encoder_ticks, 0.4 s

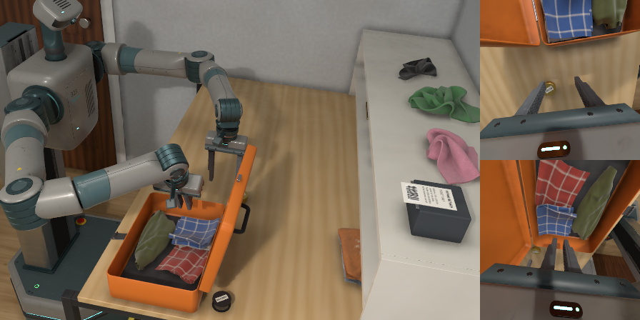R joints 95 63 -85 99 -65 82 -53, 583 -324 167, 1 45 -89, -100 1 0, 16. L joints 96 -3 -91 64 97 -91 -23, 658 -114 120, -1 0 -100, -100 1 1, 76. Torso joints 590. Base. Camera 871 -1343 1068, -11 81 -57, 98 18 6
3132,2770,1078,3179,1307,2986,1444,16,3145,2017,1008,2781,3147,1012,1783,76,590,0,0,2048

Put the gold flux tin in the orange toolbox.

3132,2771,1078,3179,1308,2986,1444,16,3101,2049,993,2728,3111,1037,1696,76,590,0,0,2048
